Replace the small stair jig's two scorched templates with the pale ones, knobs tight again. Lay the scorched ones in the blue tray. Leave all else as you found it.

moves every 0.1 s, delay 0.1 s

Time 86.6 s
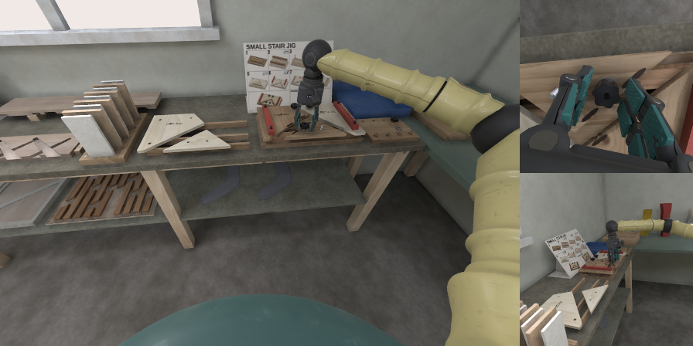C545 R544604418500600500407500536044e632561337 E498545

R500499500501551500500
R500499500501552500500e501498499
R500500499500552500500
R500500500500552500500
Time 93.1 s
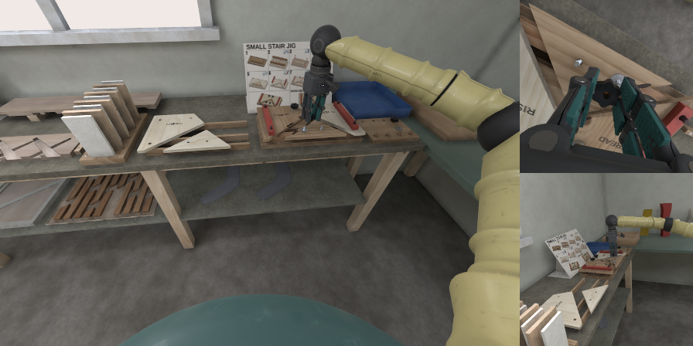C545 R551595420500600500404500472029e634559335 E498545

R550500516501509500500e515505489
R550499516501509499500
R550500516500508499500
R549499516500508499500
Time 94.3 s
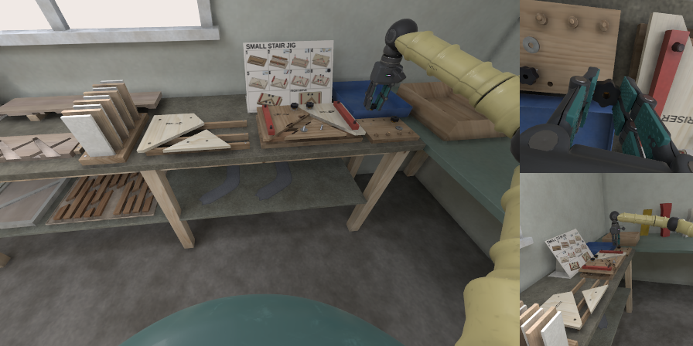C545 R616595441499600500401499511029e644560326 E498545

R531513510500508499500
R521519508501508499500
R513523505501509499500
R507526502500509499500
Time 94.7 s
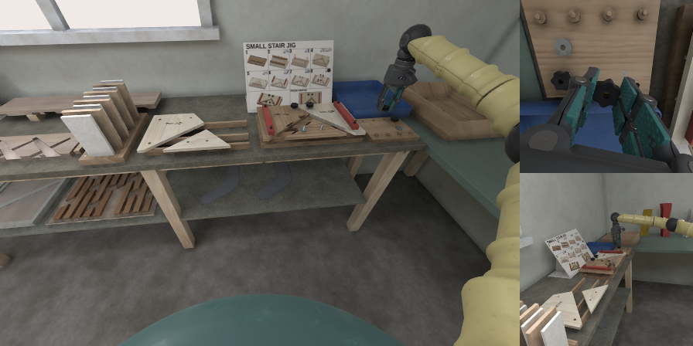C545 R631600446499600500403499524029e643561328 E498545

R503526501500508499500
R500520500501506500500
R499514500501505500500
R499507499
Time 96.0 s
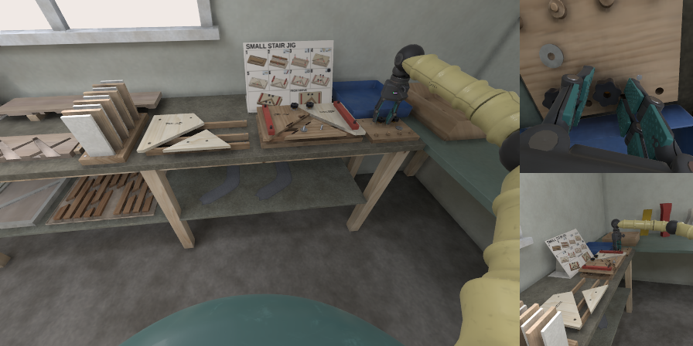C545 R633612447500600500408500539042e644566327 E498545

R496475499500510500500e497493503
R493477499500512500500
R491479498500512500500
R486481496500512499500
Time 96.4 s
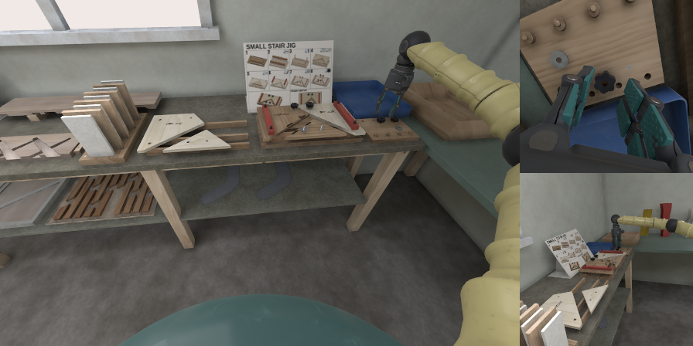C545 R632602446500600500415500552042e643563327 E498545

R480484493500512499503
R470489490500512500503
R460492487500512501497
R452495485500512501500
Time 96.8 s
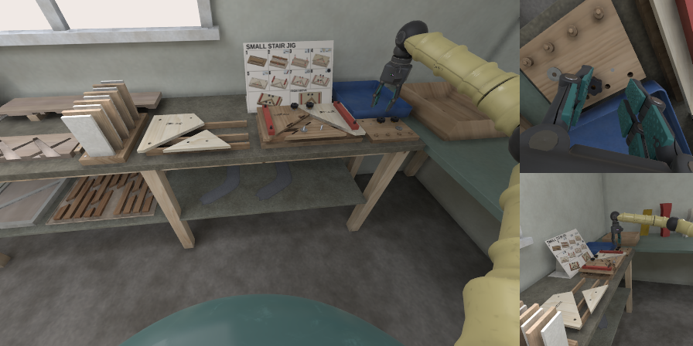C545 R623596443500600500426500567045e644560327 E498545

R449497484500512500494e501503499
R449499483500511500500
R449500483499511501500
R449499483499512501500
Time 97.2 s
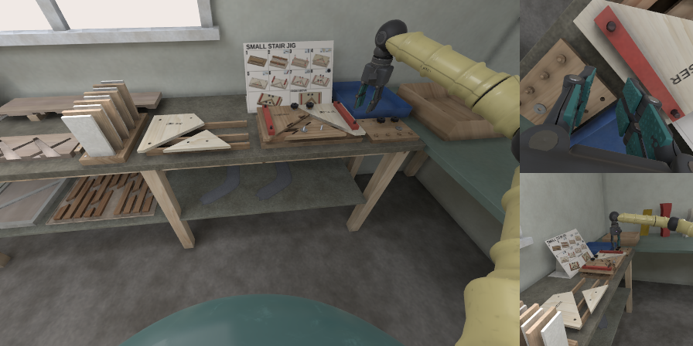C545 R602595437501600501438500579038e644560326 E498545

R448499483500512501500
R447499483500512501500
R448499484500512501497e489500510
R448499484500512501500e487500512
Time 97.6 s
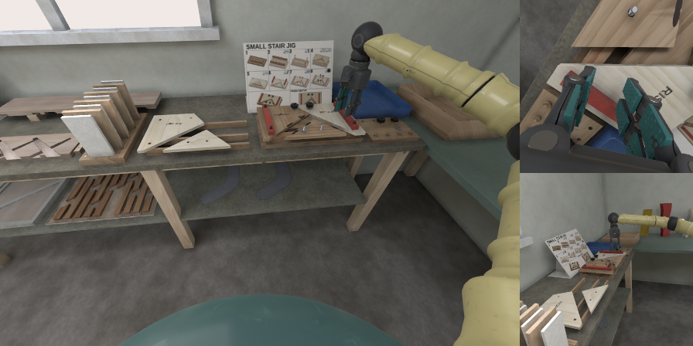C545 R580595429501600500454500589038e642558328 E498545

R448500483499512501500e486500512
R450500483499512501500
R454502485500512500500
R462505488500511500500
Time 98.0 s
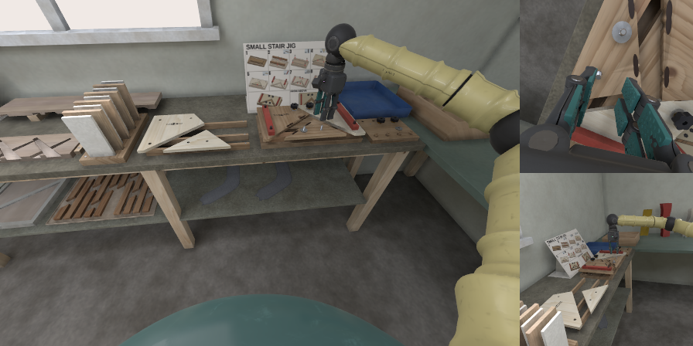C545 R558595422500600500471500596035e636558333 E498545

R471509490500511501500
R480510493500509501500
R488507496500507500500
R494503498
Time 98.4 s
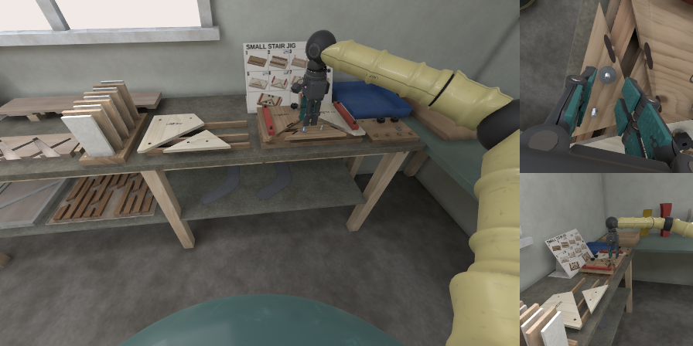C545 R545598418500600500487500599035e632558336 E498545

hold
hold
hold
R499500500
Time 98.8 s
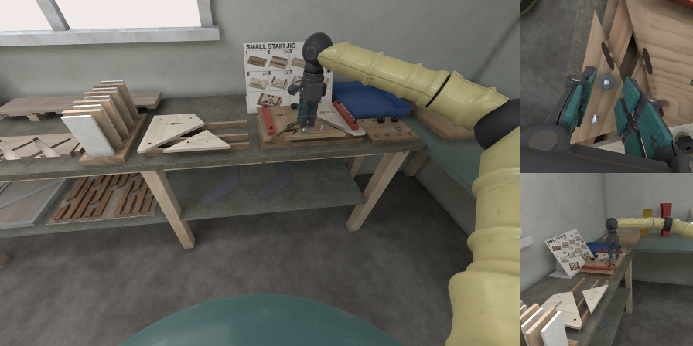C545 R544599418501600500490500599035e631558337 E498545

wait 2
R500500500
hold
R499500500
R499500500
R500501500
R500508500
R500516499
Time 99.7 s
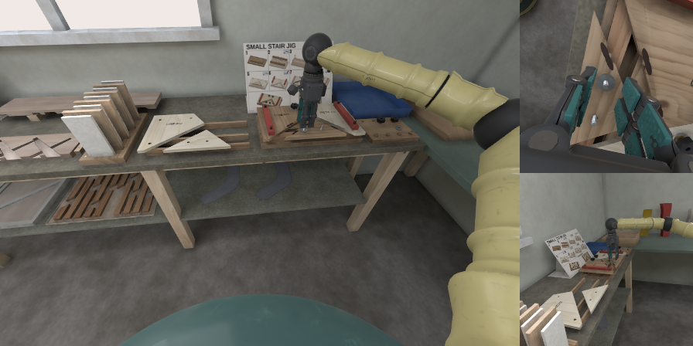C545 R544600418500600500490500599035e631558337 E498545

R500518499
R501514500500500501492
R500508500e502509500
R500504499500500500500e501506500
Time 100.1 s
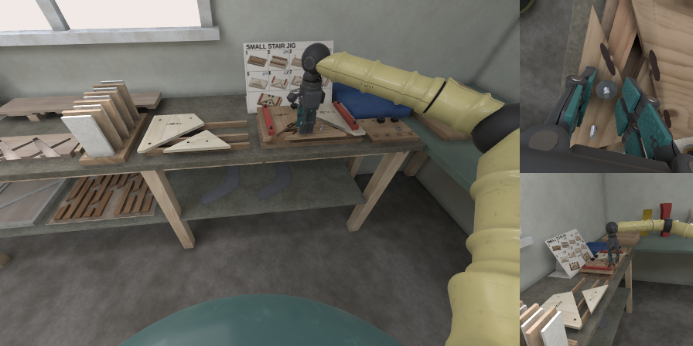C545 R544606418500600500490500599035e632561337 E498545

hold
hold
R500503500500500500490
R500503500500500500490
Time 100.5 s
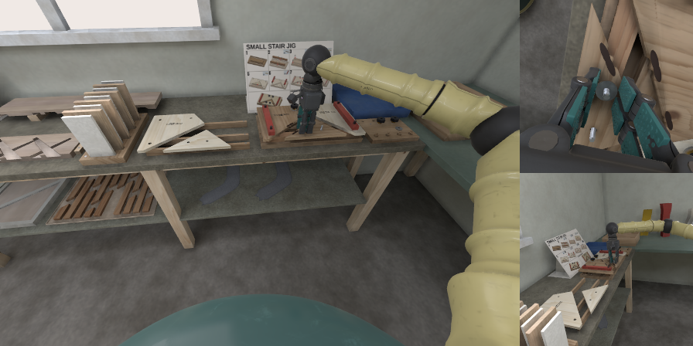C545 R544607418500600500490500599027e632562337 E498545

R500503500500500499496
hold
hold
hold
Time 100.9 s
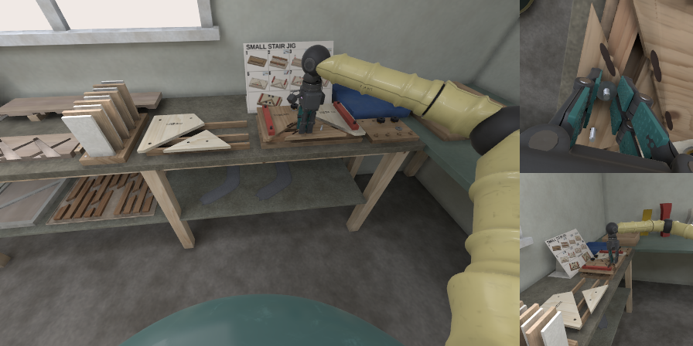C545 R544607418500600500490500599023e632562337 E498545

hold
R500493500500504500500
R500483500500509500500
R502475500500514500500
R506475501500517500500
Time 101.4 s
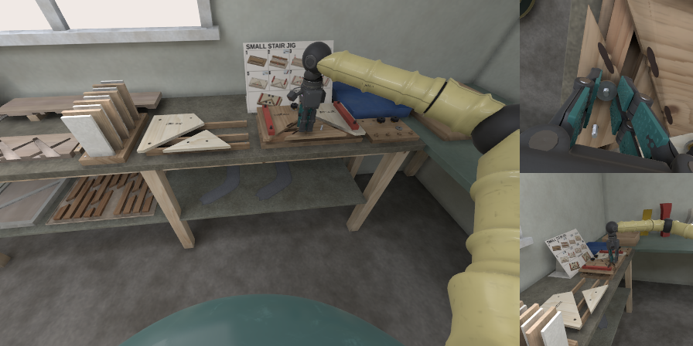C545 R544604418500600500496500600023e632560337 E498545

R516481503500518500500
R527487505500519500500
R540493507500519500500e517501487
R550498508500518499500e520503484
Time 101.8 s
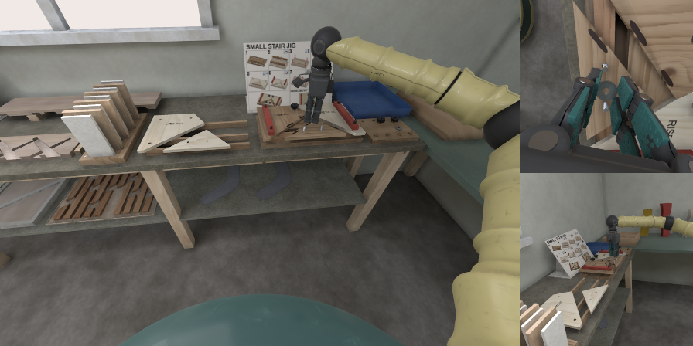C545 R551595419500600500523500597023e635556334 E498545

R555501510500519499500e521502482
R555500510500519500500e520503483
R554499509500519500500e519503483
R555500509500518499500e516502485
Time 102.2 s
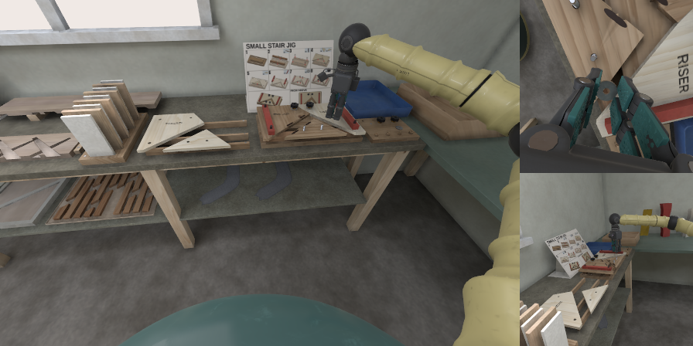C545 R573595423499600500549501587023e643557327 E498545

R555500509500518499500e514501486
R554499510500519499500e513502486
R555499509501519499500
R554499510501519499500
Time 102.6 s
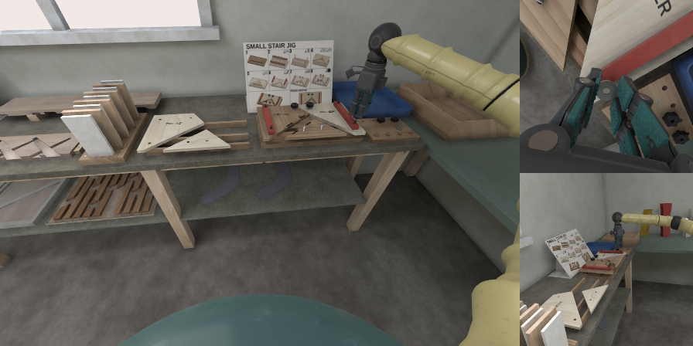C545 R598595427499600499572501570023e649558320 E498545

R554500510501519499500
R551502509500518499500
R544508507500518499500
R535514506501519499500
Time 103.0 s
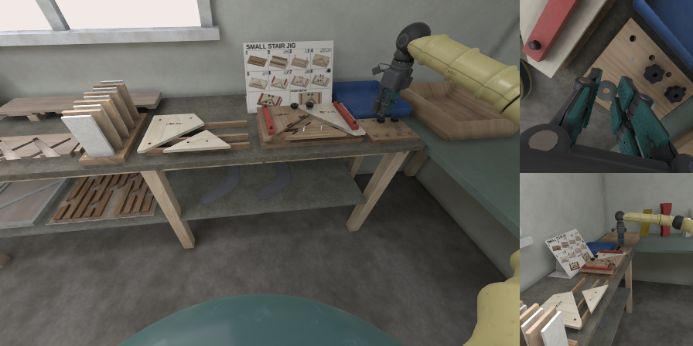C545 R621596431499600499588501547023e653558317 E498545

R524520504501519499500e504511498
R516524502500519499500
R508528501500518499500
R504528501501518499500
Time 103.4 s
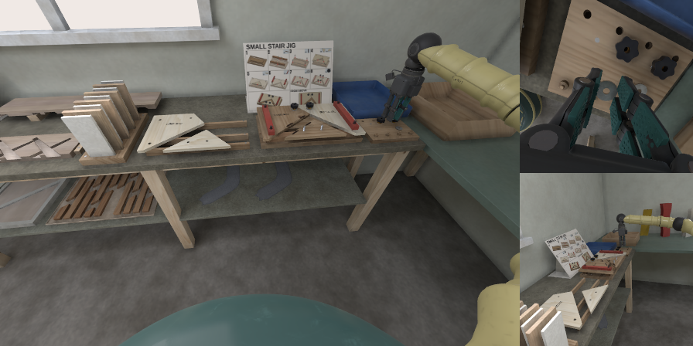C545 R633604433500600499598500520023e654562316 E498545

R501523500501515500500
R499516500500510500500
R499508500500505500500
R499503499500502500514
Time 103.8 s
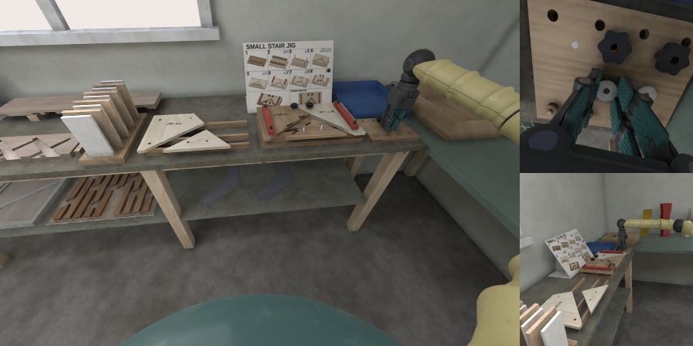C545 R634614433500600500600500498023e655565315 E498545

R499501499500500500511
hold
hold
hold
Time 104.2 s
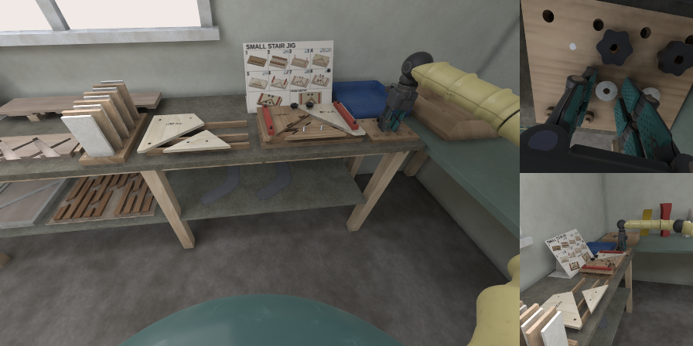C545 R634616433500600499600500496034e655566315 E498545

hold
hold
hold
R500498499
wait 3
R499491500501504500500
